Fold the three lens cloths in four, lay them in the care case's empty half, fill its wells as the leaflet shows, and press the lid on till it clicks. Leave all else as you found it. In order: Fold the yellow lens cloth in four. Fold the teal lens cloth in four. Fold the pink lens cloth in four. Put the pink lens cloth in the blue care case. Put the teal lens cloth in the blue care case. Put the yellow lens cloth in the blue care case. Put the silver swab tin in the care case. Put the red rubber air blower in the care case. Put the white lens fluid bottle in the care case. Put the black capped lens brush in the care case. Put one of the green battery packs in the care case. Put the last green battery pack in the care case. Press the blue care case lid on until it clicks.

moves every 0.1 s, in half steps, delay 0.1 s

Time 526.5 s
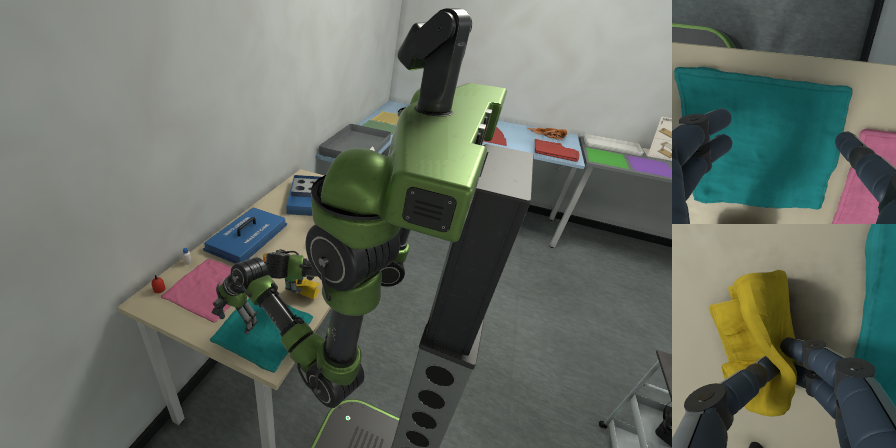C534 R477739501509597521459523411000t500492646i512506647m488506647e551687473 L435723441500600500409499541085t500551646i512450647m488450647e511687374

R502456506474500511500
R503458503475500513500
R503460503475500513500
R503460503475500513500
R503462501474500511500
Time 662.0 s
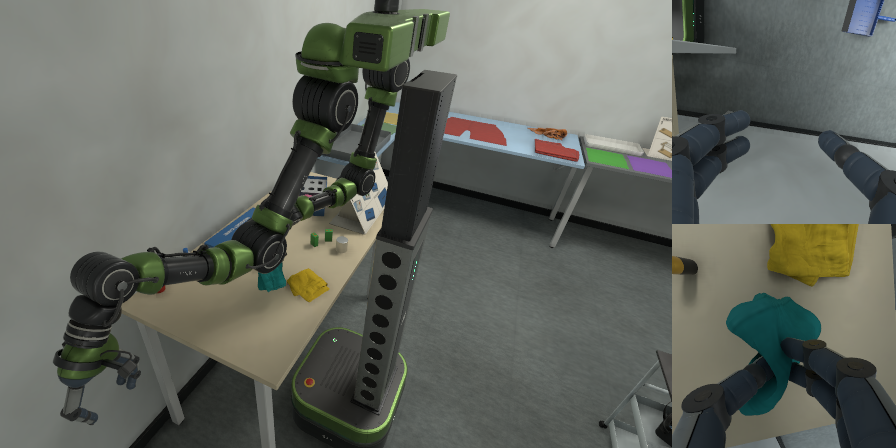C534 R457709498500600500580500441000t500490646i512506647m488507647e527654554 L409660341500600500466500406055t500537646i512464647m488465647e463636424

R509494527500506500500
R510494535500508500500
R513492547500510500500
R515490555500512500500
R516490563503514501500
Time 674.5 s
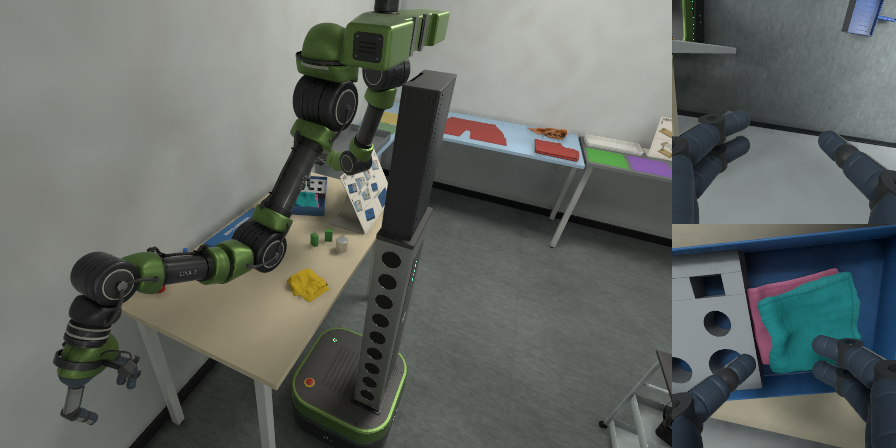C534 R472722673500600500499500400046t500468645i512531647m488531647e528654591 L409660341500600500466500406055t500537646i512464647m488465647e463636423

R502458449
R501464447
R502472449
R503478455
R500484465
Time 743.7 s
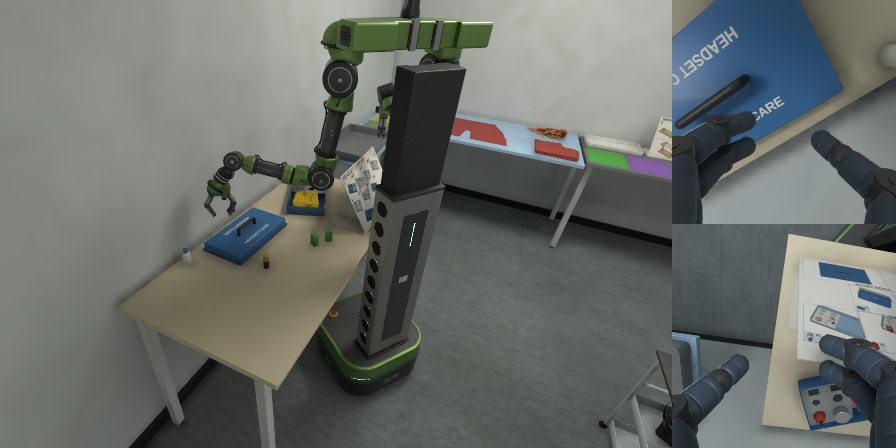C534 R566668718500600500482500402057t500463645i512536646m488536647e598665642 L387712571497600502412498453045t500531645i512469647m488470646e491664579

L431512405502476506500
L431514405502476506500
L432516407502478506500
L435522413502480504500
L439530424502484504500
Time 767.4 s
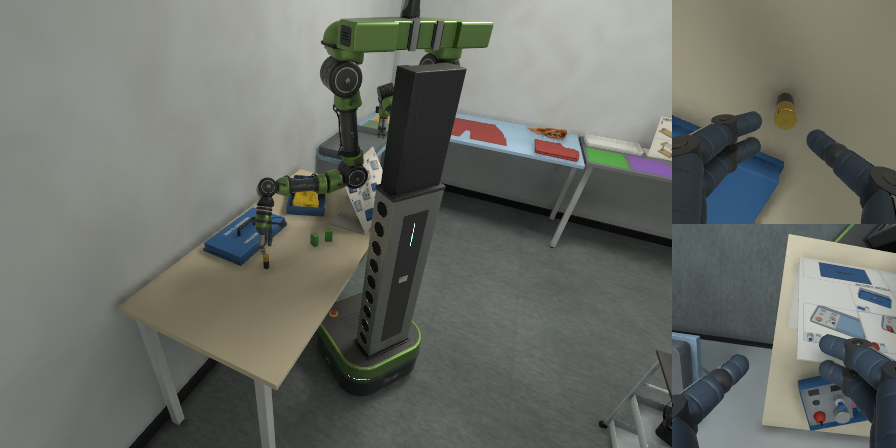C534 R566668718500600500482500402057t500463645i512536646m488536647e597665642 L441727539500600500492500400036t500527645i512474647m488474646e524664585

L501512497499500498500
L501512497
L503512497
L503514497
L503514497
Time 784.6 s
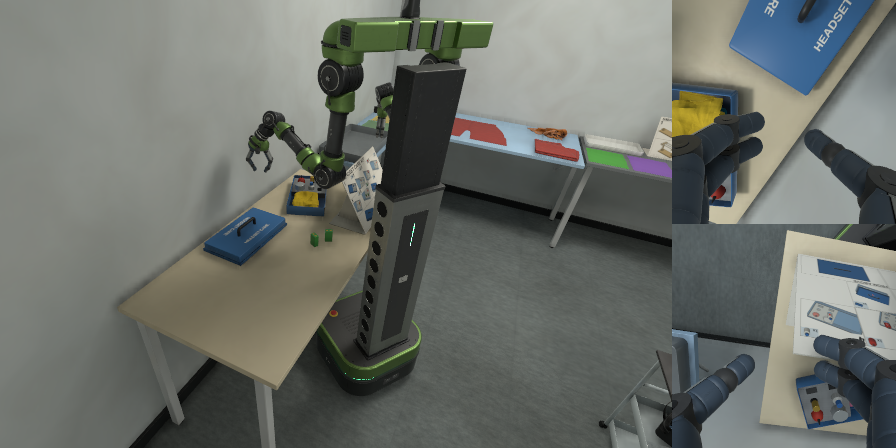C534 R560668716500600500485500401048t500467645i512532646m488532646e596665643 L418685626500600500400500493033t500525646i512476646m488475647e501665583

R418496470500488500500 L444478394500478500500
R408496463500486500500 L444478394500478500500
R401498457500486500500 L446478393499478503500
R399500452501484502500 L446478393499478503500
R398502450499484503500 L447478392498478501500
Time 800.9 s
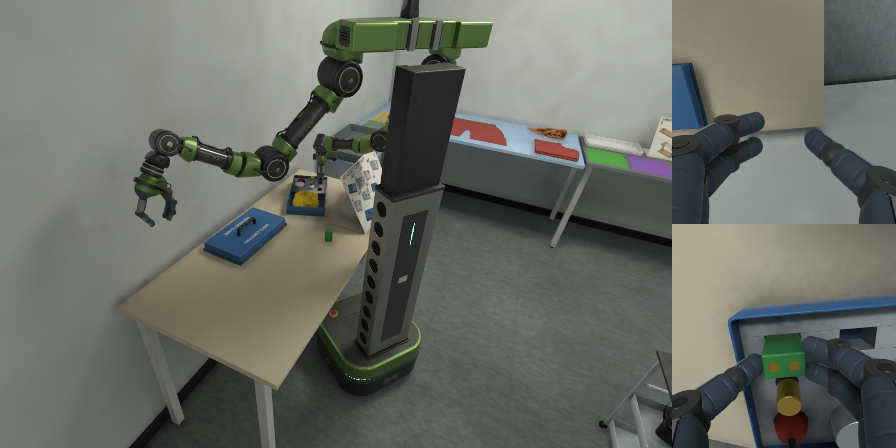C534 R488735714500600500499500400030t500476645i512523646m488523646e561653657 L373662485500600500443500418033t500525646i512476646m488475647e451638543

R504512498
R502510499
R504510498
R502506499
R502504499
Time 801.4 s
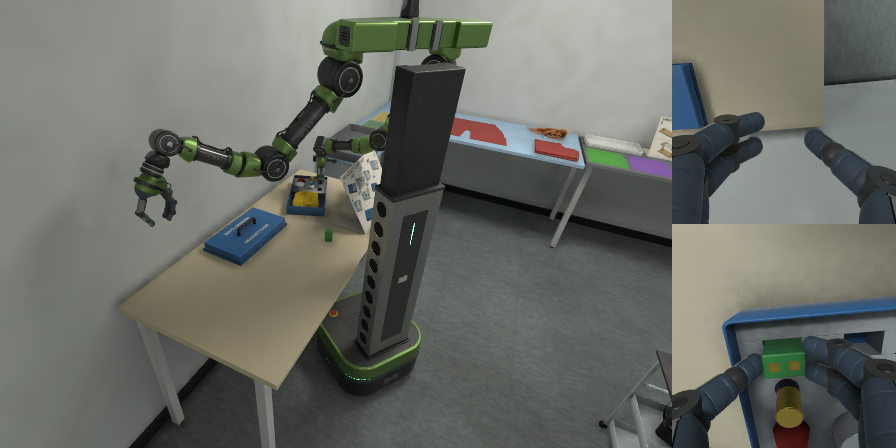C534 R488738714500600500499500400030t500476645i512523646m488523646e560652657 L373662485500600500443500418033t500525646i512476646m488475647e451638543

R502504499t500506499i500492498m500493498
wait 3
Rt500505499i500496499m500496499
Rt500501500i500499500m500499500
Rt500499500i500501500m500501500
Rt500498500i500503500m500503500
Rt500498500
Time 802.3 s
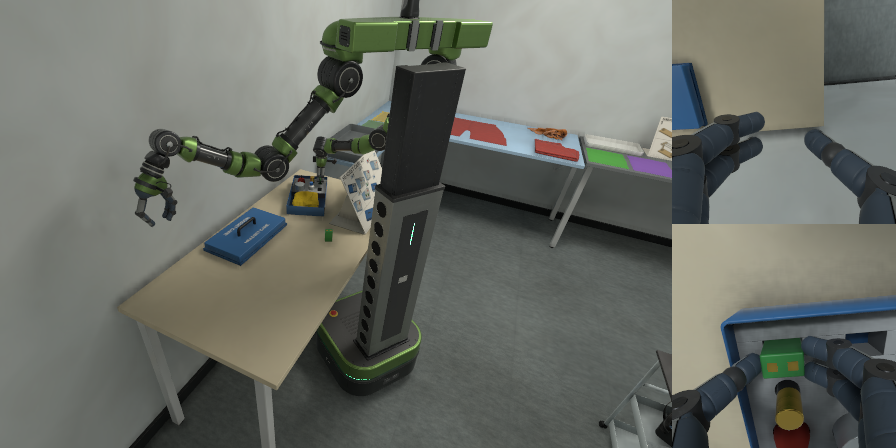C534 R488738714500600500499500400033t500474645i512524646m488524646e560652657 L373662485500600500443500418033t500525646i512476646m488475647e451638543

hold
Ri500502500m500501500
Ri500502500m500502500
R504496498t500499500i500502500
R504490498
R504484498
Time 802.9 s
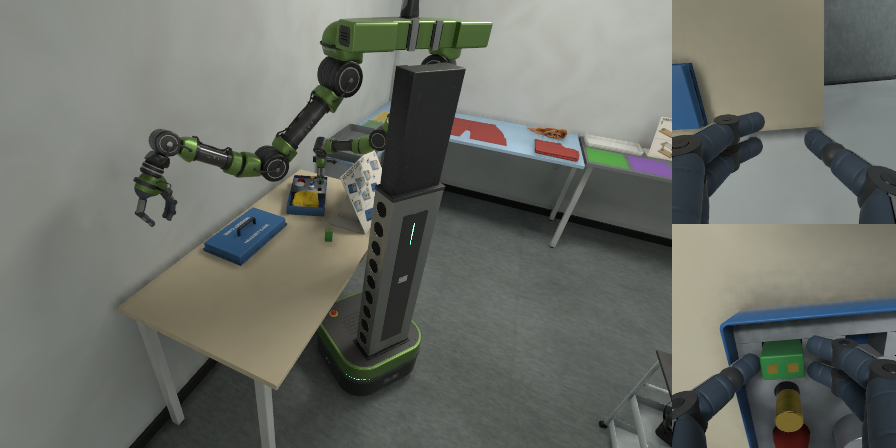C534 R489738714500600500499500400038t500472645i512527646m488527646e560652657 L373662485500600500443500418033t500525646i512476646m488475647e451638543

R502474499
R502464499
R502456499
R502456499
R504470498
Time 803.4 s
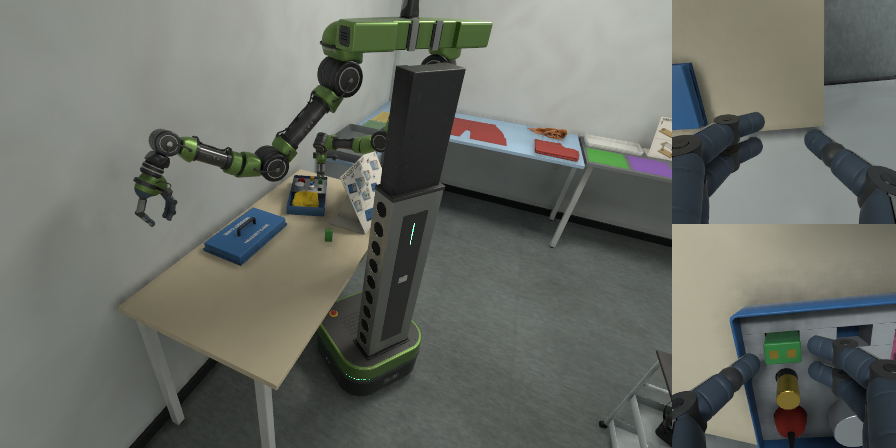C534 R488731714500600501499501400038t500472645i512527646m488527646e562654656 L373662485500600500443500418033t500525646i512476646m488475647e451638543

R504484498
hold
hold
hold
R501488497t500495500i500505500m500505500
R501476493498498501500
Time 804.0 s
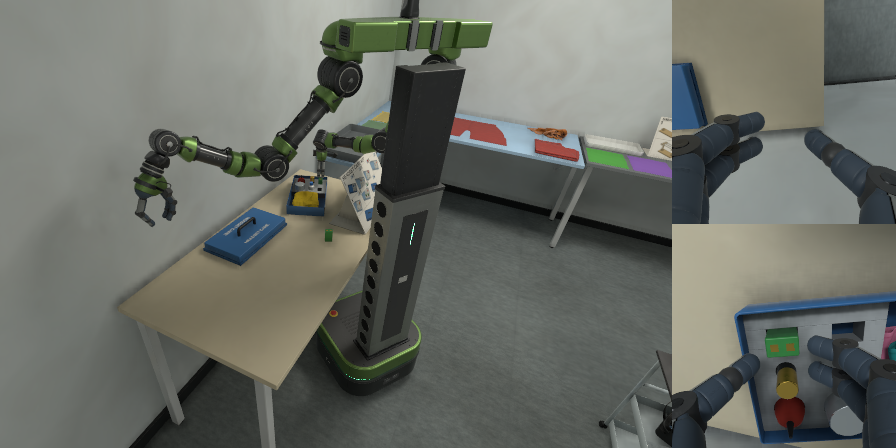C534 R488728713500600500499500400043t500469645i512529646m488529646e563654655 L373662485500600500443500418033t500525646i512476646m488475647e451638543

R501460487
R503448481498496501500
R501434471500494500500
R497428458500490500500
R491434434500488500500
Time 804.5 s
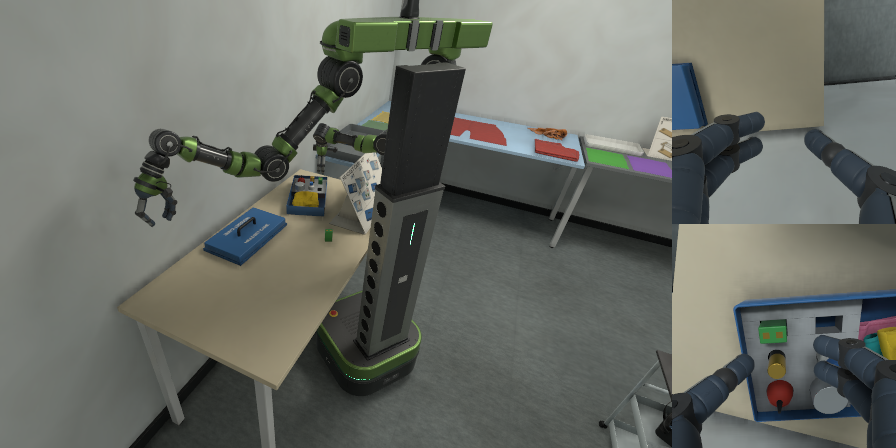C534 R488717709500600500503500400048t500467645i512532646m488532646e566656652 L373662485500600500443500418033t500525646i512476646m488475647e451638543

R488446416499484498500
R482458401500484500500
R478466396500482500500
R475472395498482501500
R475478395498482501500
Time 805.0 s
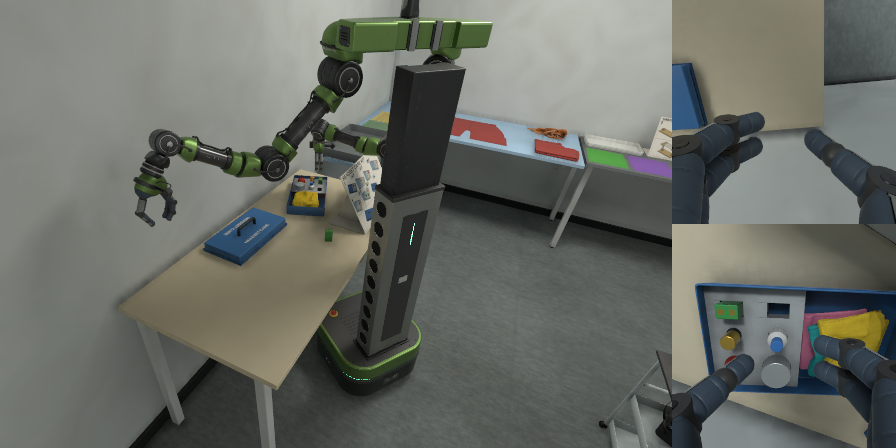C534 R483707686500600500517500401048t500467645i512532646m488532646e569659645 L373662485500600500443500418033t500525646i512476646m488475647e451638543

R477482395498482501500
R476482393500482500500
R476484393500482500500
R478486392500480500500
R480488391498478501500
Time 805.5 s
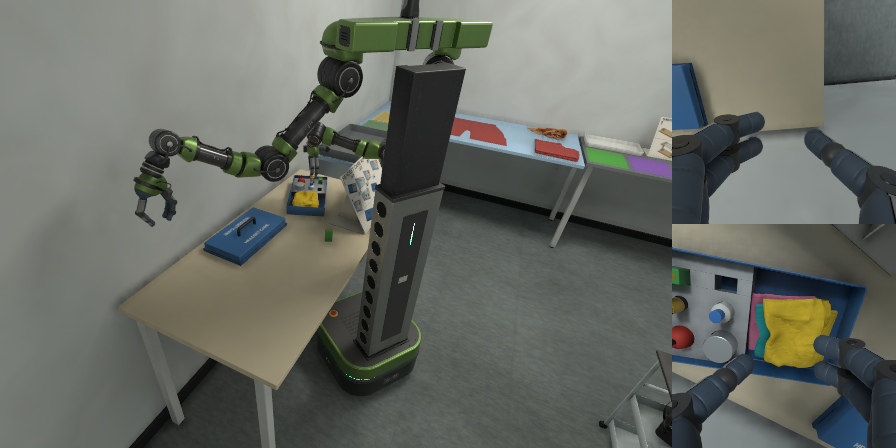C534 R477704663500600500531500405048t500467645i512532646m488532646e568659638 L373662485500600500443500418033t500525646i512476646m488475647e451638543

R482488390498478501500
R484490392498476501500
R486492391500474500500
R490496389500468500500
R494498389498466501500
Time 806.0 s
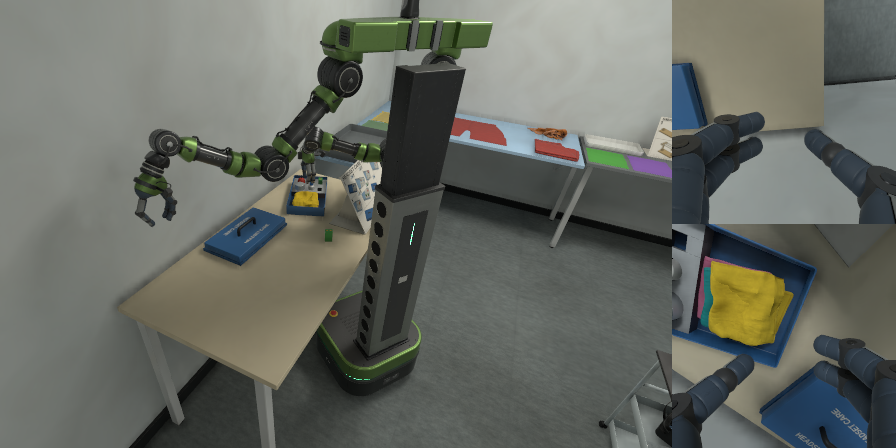C534 R474702641500600500547500412048t500467645i512532646m488532646e568659632 L373662485500600500443500418033t500525646i512476646m488475647e451638543

R501500395498462501500
R507502399498460501500
R512504406500458500500
R515506413500458500500
R517506419498458501500
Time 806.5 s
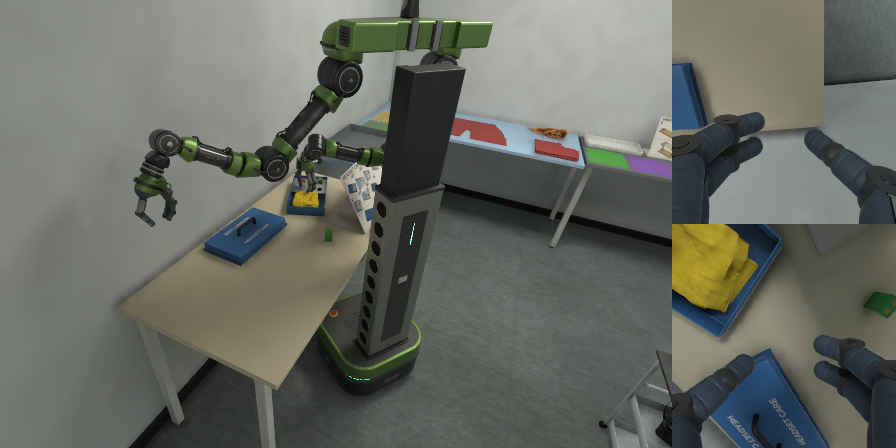C534 R474703619500600500571500430048t500467645i512532646m488532646e571660627 L373662485500600500443500418033t500525646i512476646m488475647e451638543

R522508423498458501500
R523508427498458501500
R527508432500458500500
R532510438500458500500
R537512445500458500500
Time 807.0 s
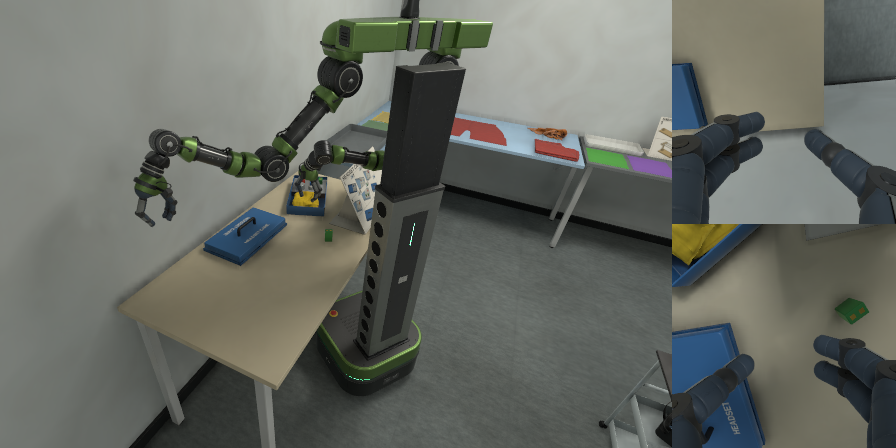C534 R479705603500600500590500456048t500467645i512532646m488532646e576661625 L373662485500600500443500418033t500525646i512476646m488475647e451638543

R548514454498458501500
R557518460498458501500
R568524467498458501500
R575532468500458500500
R577542472500460500500
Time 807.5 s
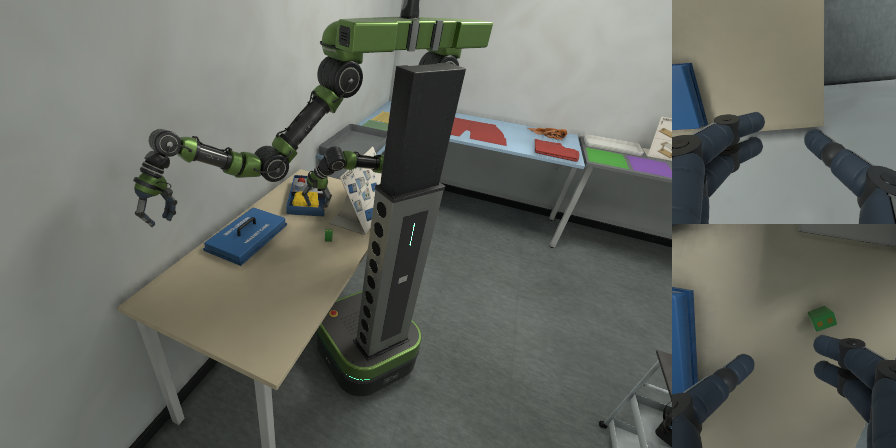C534 R492710594500600500599500487048t500467645i512532646m488532646e588664628 L373662485500600500443500418033t500525646i512476646m488475647e451638543

R571552474500464500500
R556558485499472498500
R538558492497480499500
R522550500498488501500
R512538502
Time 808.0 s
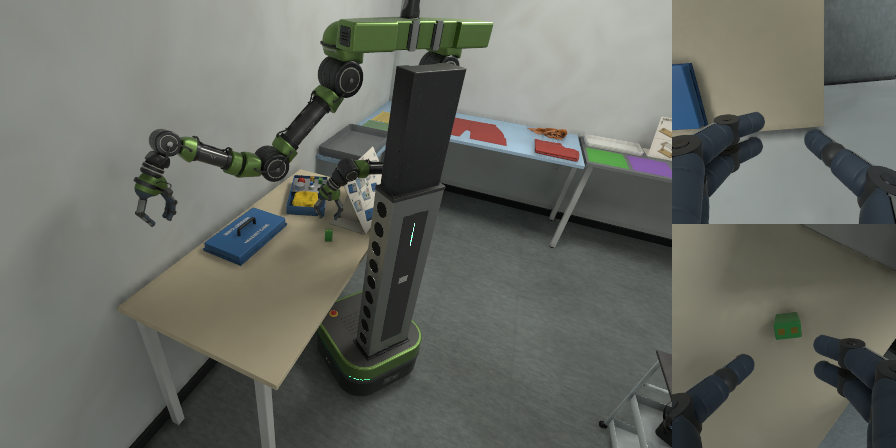C534 R503722591500600500600500507048t500467645i512532646m488532646e597665632 L373662485500600500443500418033t500525646i512476646m488475647e451638543

R505522502500498500500
hold
R503502501
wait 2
R502502499
R502506499
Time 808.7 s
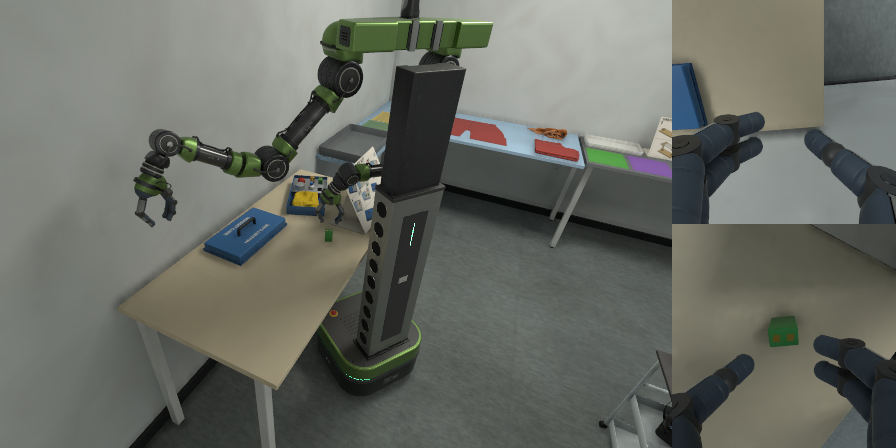C534 R503725591500600500600500508048t500467645i512532646m488532646e598665632 L373662485500600500443500418033t500525646i512476646m488475647e451638543

R500510500
R501512502
R501514502
R503514501
R503512501
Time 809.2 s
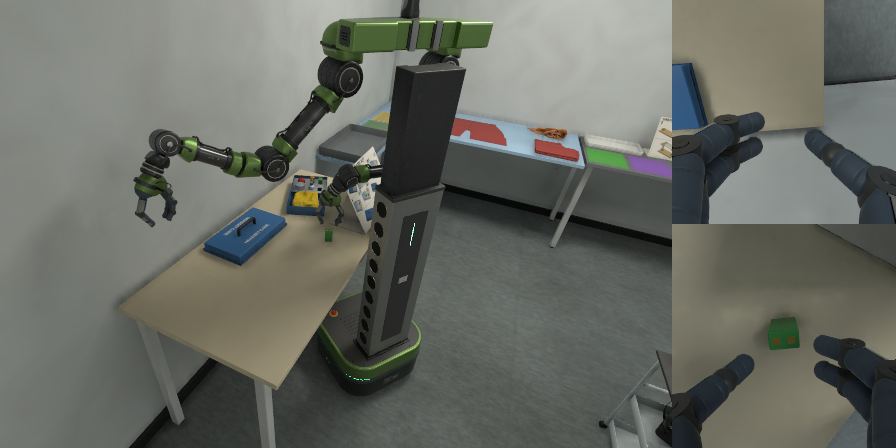C534 R503728591500600500600500508048t500467645i512532646m488532646e598665632 L373662485500600500443500418033t500525646i512476646m488475647e451638543

R503512501
R503514501
R502514499
R500514500
R502512499
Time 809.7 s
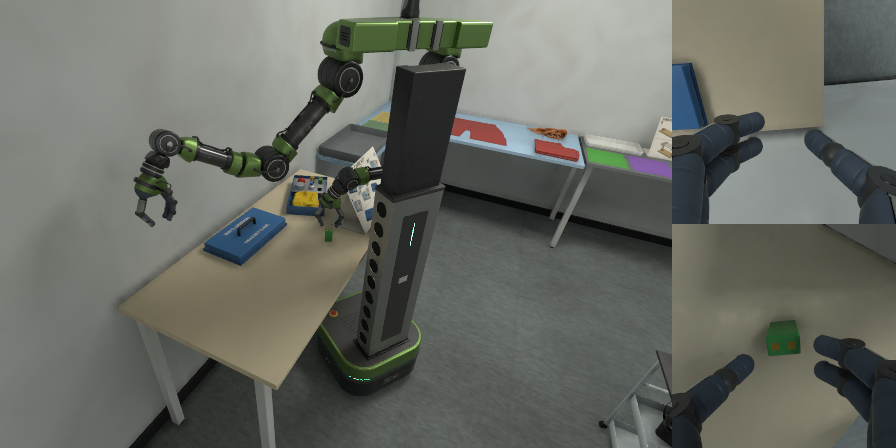C534 R503730591500600500600500508048t500467645i512532646m488532646e597665632 L373662485500600500443500418033t500525646i512476646m488475647e451638543

R503512501
R503512501
R503514501
R500514500
R502514499
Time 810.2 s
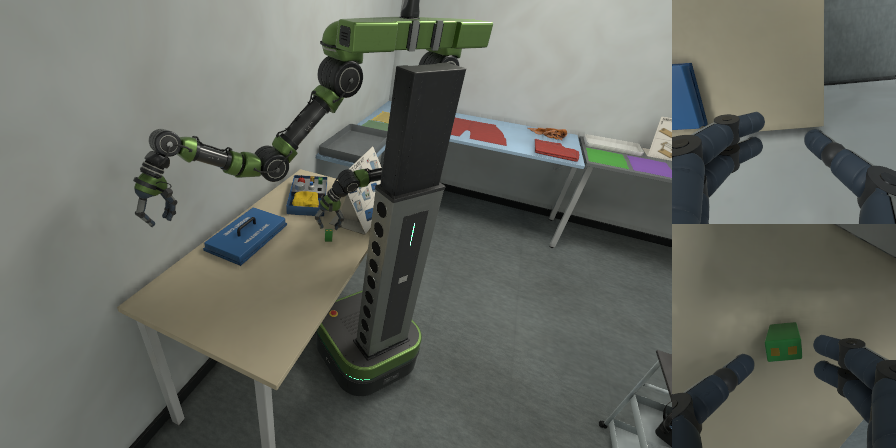C534 R503733591500600500600500508048t500467645i512532646m488532646e597665632 L373662485500600500443500418033t500525646i512476646m488475647e451638543

R502514499
R503514501
R503514501
R503512501
R503512501
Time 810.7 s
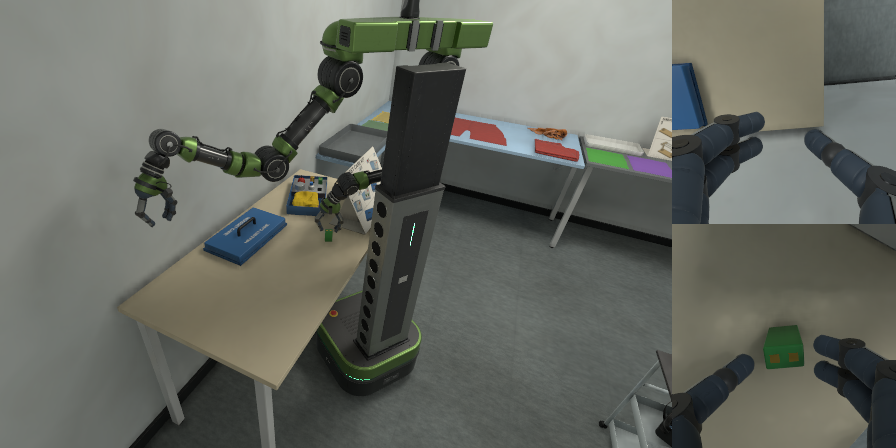C534 R503737591500600500600500508048t500467645i512532646m488532646e596665631 L373662485500600500443500418033t500525646i512476646m488475647e451638543

R503514501
R500512500
hold
hold
R503500501
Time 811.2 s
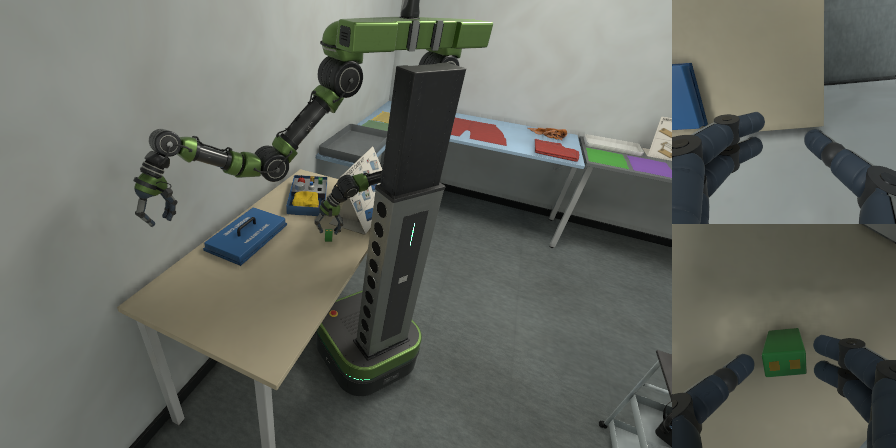C534 R503739591500600500600500508048t500467645i512532646m488532646e596665631 L373662485500600500443500418033t500525646i512476646m488475647e451638543

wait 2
Rt500505500i500495500m500496500
hold
Rt500505500i500495500m500496500
Rt500505500i500495500m500496500
Rt500505500i500495500m500496500
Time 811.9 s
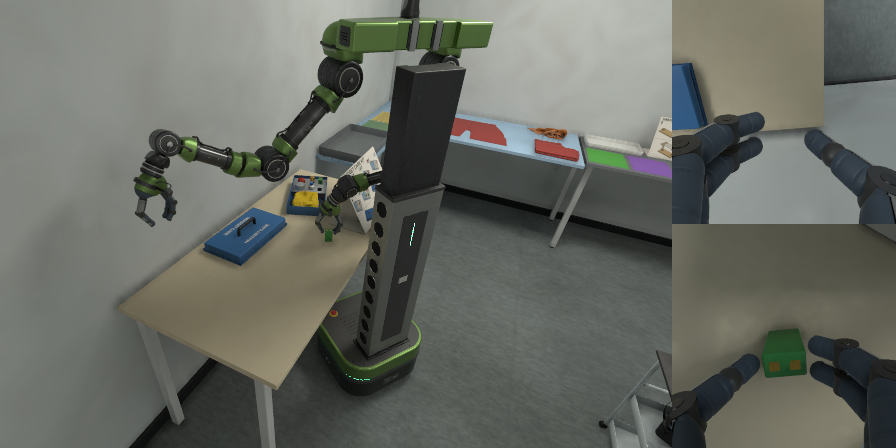C534 R503739591500600500600500508037t500473645i512526646m488527646e596665631 L373662485500600500443500418033t500525646i512476646m488475647e451638543

Rt500505500i500495500m500496500
Rt500505500i500495500m500496500
Rt500499500i500501500m500496501
Rt500503499i500498499m500499500
Rt500506498i500495499m500497499
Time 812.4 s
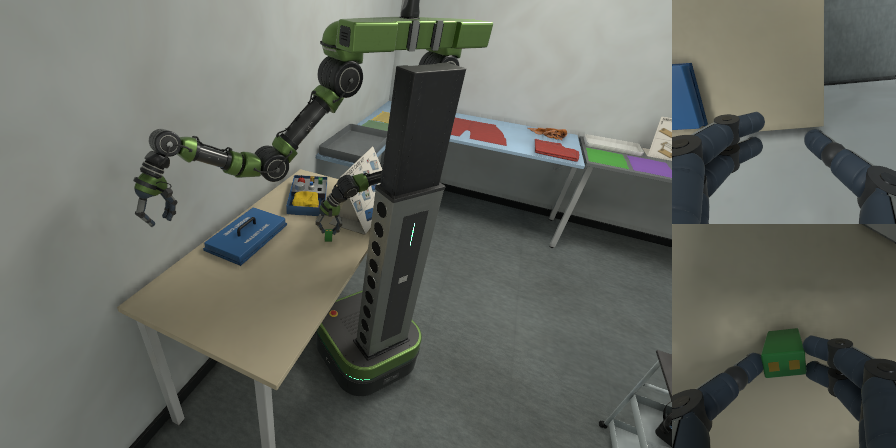C534 R503739591500600500600500508032t500475646i512524647m488524647e596665631 L373662485500600500443500418033t500525646i512476646m488475647e451638543

Rt500510497i500493498m500495498
hold
Ri500493498
Rm500494499
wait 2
R502490499
R502478499
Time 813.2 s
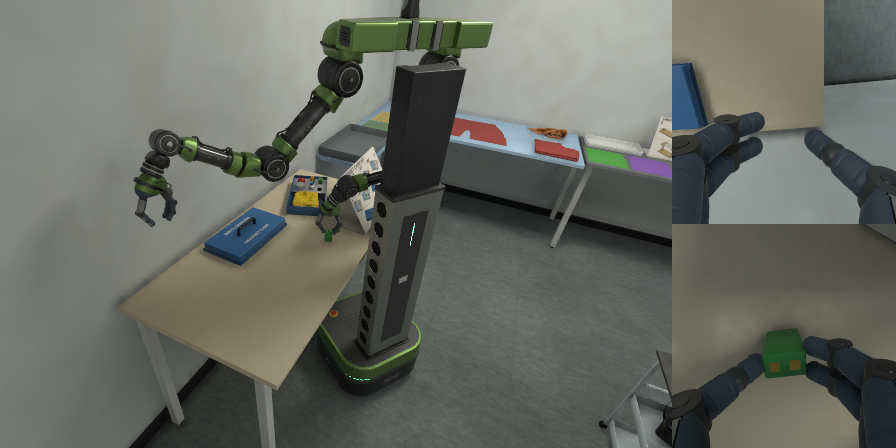C534 R503739591500600500600500508030t500477645i512523646m488524647e596665631 L373662485500600500443500418033t500525646i512476646m488475647e451638543

R502462499501500502500
R499448498
R499434498
R494422496
R484414498500508500500
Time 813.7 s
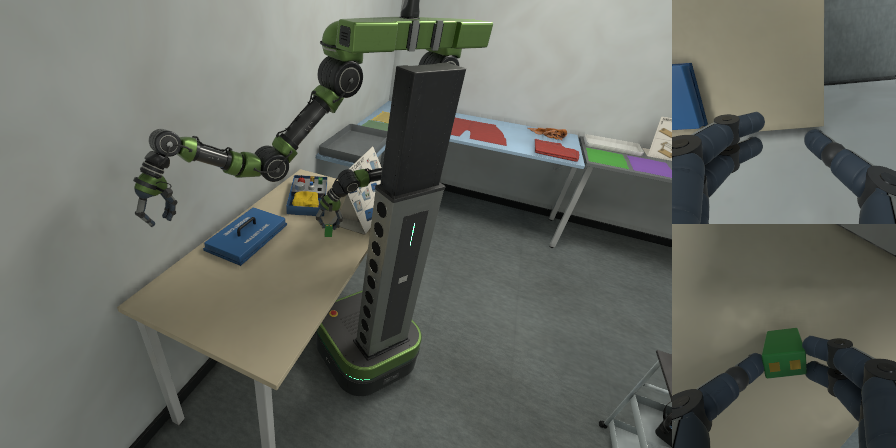C534 R503729591499600500600501508030t500477645i512523646m488524647e597665632 L373662485500600500443500418033t500525646i512476646m488475647e451638543

R472412501500516500500
R456416510500526500500
R445426515500534500500
R439438520500540500500
R440452521500542500500
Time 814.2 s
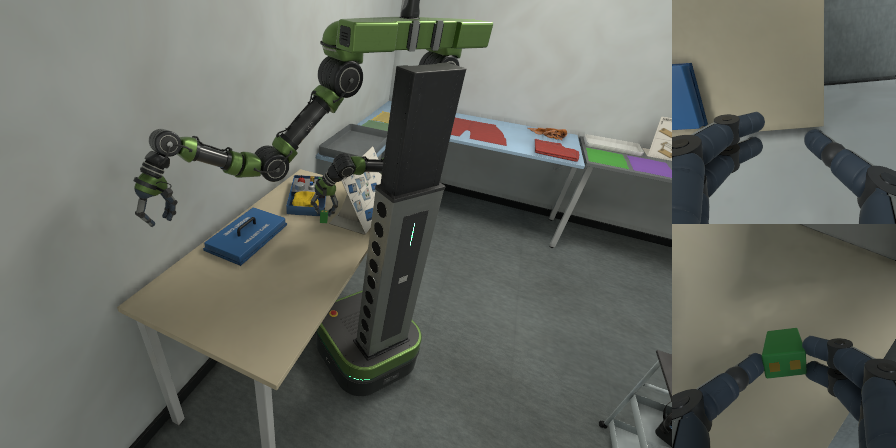C534 R494711592499600500600501491030t500477645i512523646m488524647e588664628 L373662485500600500443500418033t500525646i512476646m488475647e451638543

R443464529500544500500
R450472536500544500500
R458480544500542500500
R464484554502542499500
R469486561502542499500
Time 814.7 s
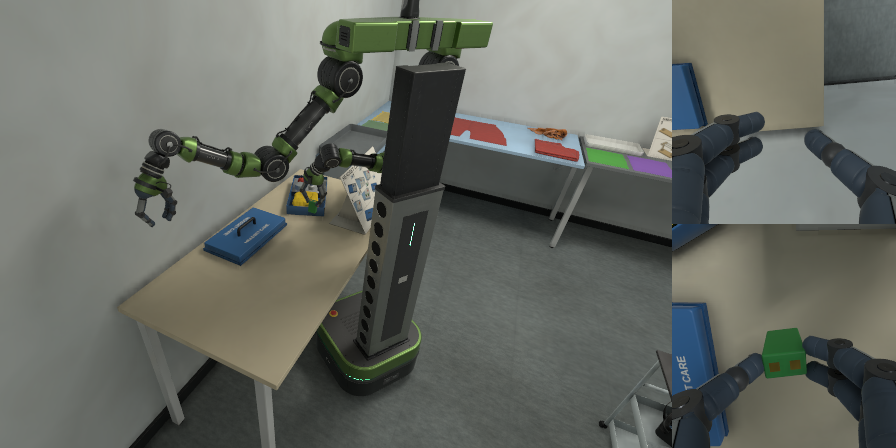C534 R482705601500600500590500457030t500477645i512523646m488524647e578662625 L373662485500600500443500418033t500525646i512476646m488475647e451638543

R473486568501544502500
R477488573501542502500
R480490576501542502500
R484492581502542499500
R488492583500542500500
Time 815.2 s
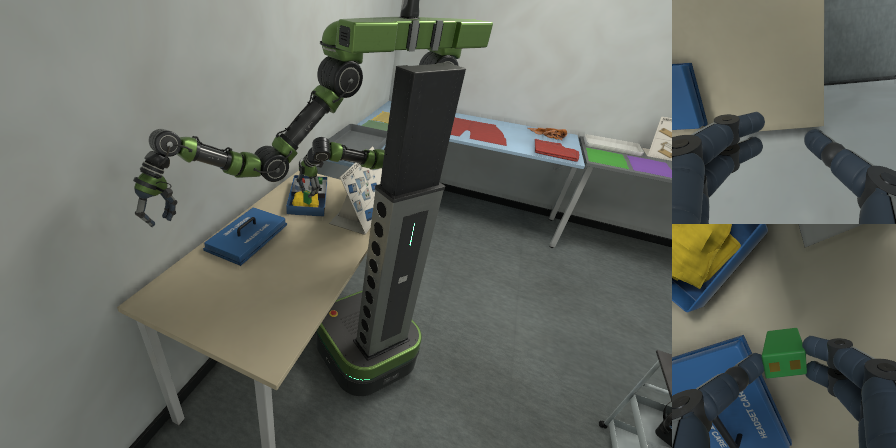C534 R476702617500600500572500430030t500477645i512523646m488524647e572660626 L373662485500600500443500418033t500525646i512476646m488475647e451638543

R492492588500542500500
R497494595500542500500
R505498598502540499500m500493497
R512500599502538499500
R517502597500534500500
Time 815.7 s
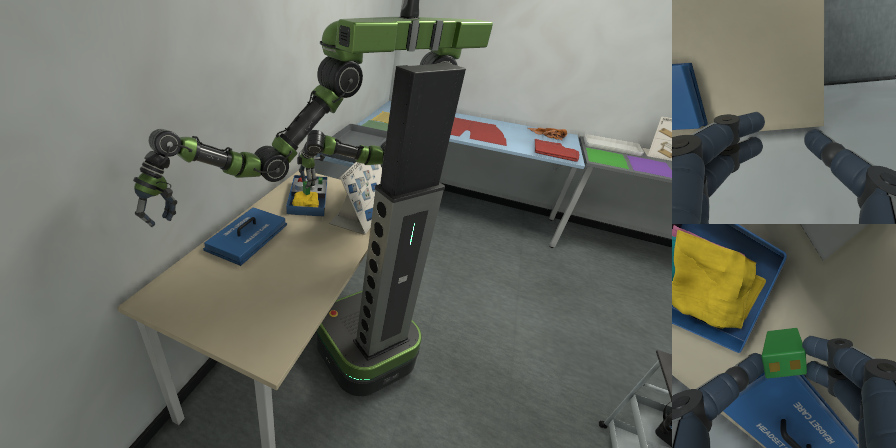C534 R475702635500600500549500413030t500477645i512523646m488524646e569659631 L373662485500600500443500418033t500525646i512476646m488475647e451638543

R522502597501530502500
R526504597501528502500
R530508596502526499500
R530510596502524499500
R529512594502524499500
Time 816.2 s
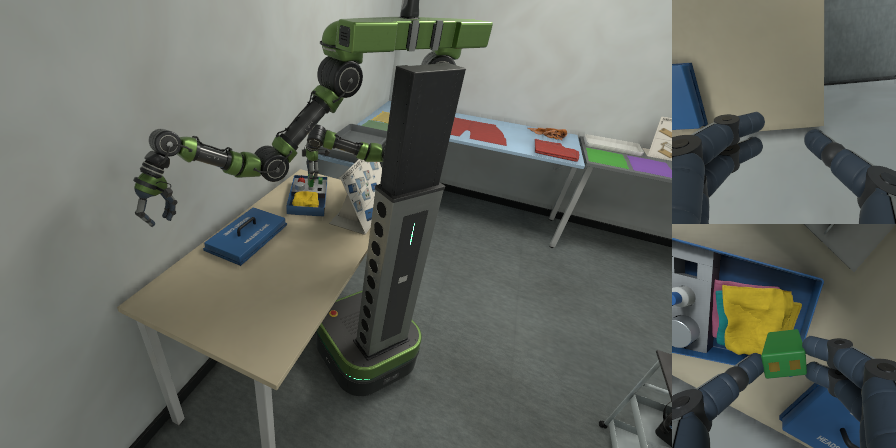C534 R480703659500600500527500404030t500477645i512523646m488524646e571660636 L373662485500600500443500418033t500525646i512476646m488475647e451638543

R529514594500522500500
R529516594500522500500
R529520594500520500500
R527522595503520501500
R524528592503520501500
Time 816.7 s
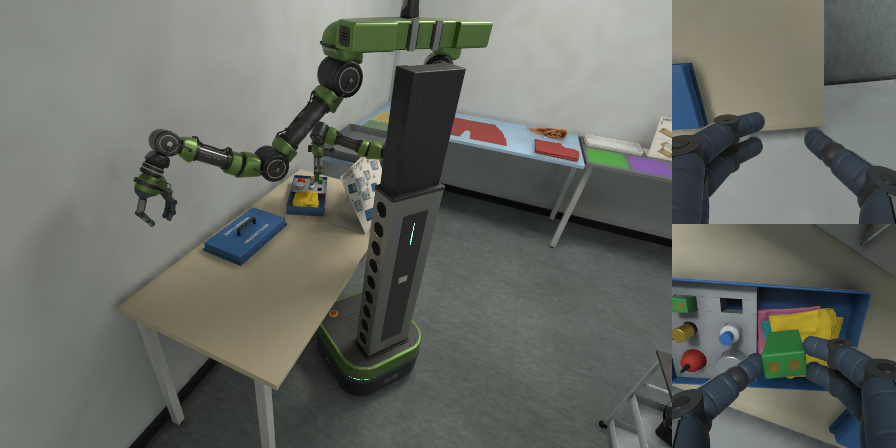C534 R485707678500600499512499401030t500477645i512523646m488524646e572660642 L373662485500600500443500418033t500525646i512476646m488475647e451638543

R518536588503518501500
R512550573500516500500
R506560556500512500500
R503562533
R502556514
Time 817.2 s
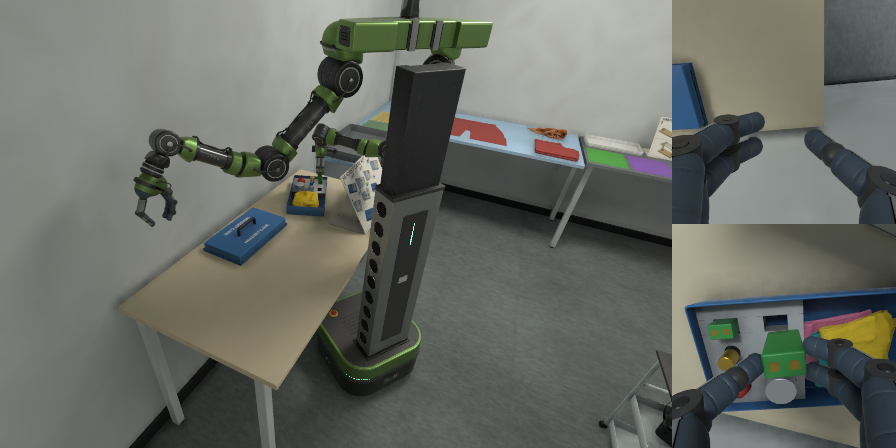C534 R488717694500600500500500400030t500477645i512523646m488524646e569659647 L373662485500600500443500418033t500525646i512476646m488475647e451638543

R503546503
R504534498
R504520498
hold
hold
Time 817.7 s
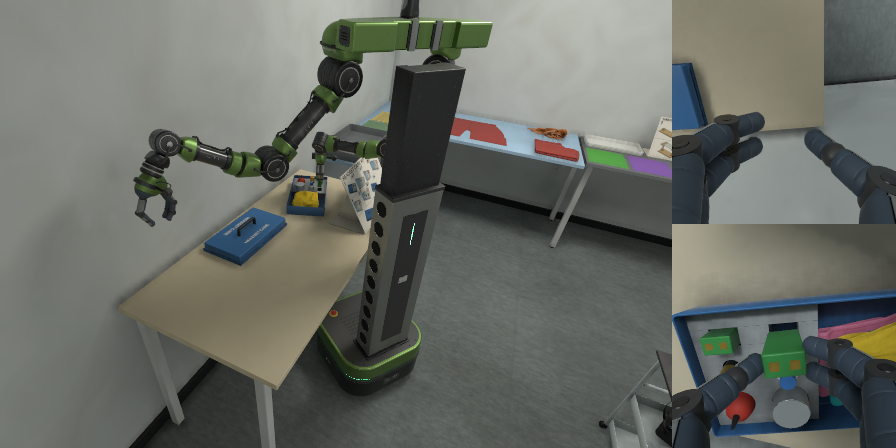C534 R488726695500600500499500400030t500477645i512523646m488524646e568658647 L373662485500600500443500418033t500525646i512476646m488475647e451638543

hold
hold
R502502499500502500500
R502506499500504500500
R502508499500506500500
R504510498
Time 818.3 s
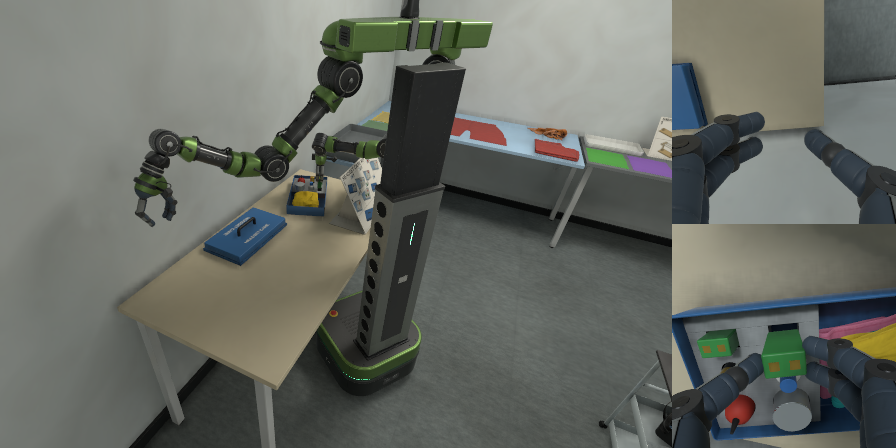C534 R488727695500600500497500400030t500477645i512523646m488524646e568658647 L373662485500600500443500418033t500525646i512476646m488475647e451638543

R502510499
R502512499
R502512499
R504512498
R504512498
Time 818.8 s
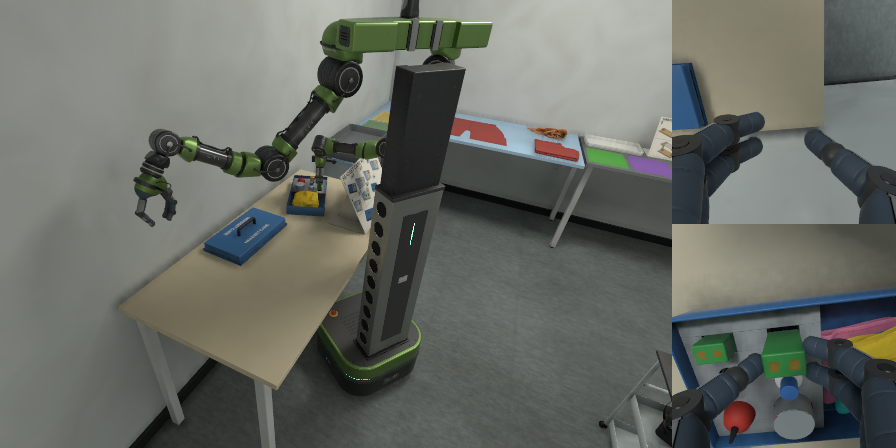C534 R488730695500600500496500400030t500477645i512523646m488524646e567658648 L373662485500600500443500418033t500525646i512476646m488475647e451638543

R504512498
R503512501
R503512501
R503512501
R504512498
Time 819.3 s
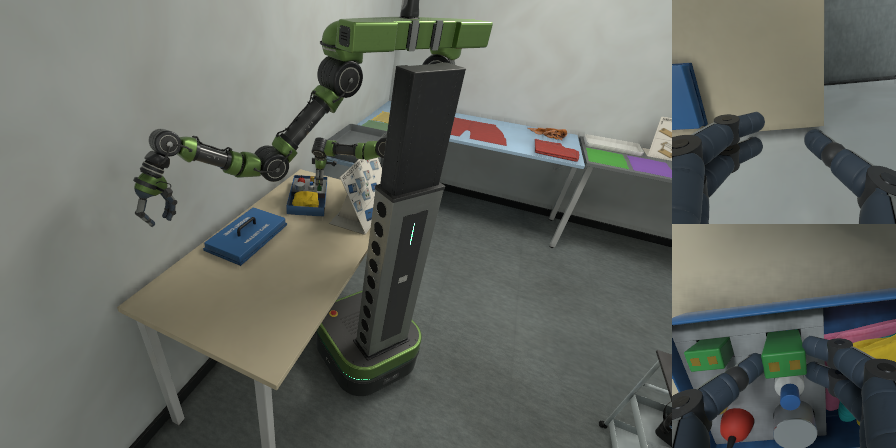C534 R488733695500600500496500400030t500477645i512523646m488524646e566657648 L373662485500600500443500418033t500525646i512476646m488475647e451638543

R502512499
R504512498
R502512499
R502512499
R502512499
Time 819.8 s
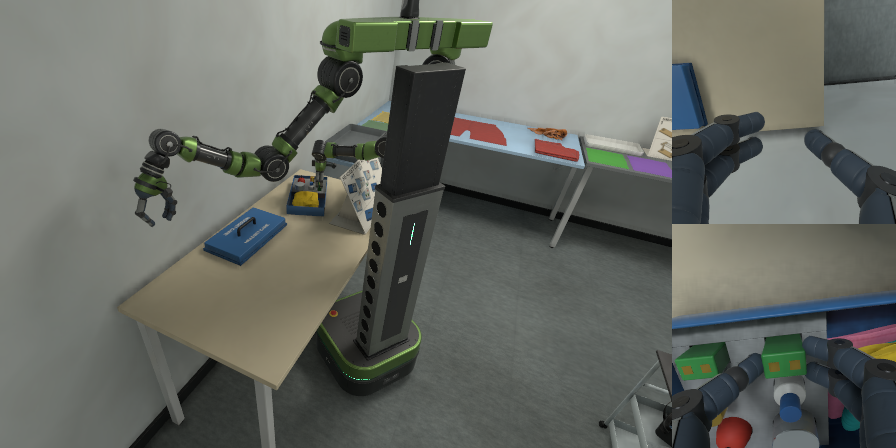C534 R488736695500600500496500400030t500477645i512523646m488524646e565657648 L373662485500600500443500418033t500525646i512476646m488475647e451638543

R502510499
R502506499
R502506499
hold
hold
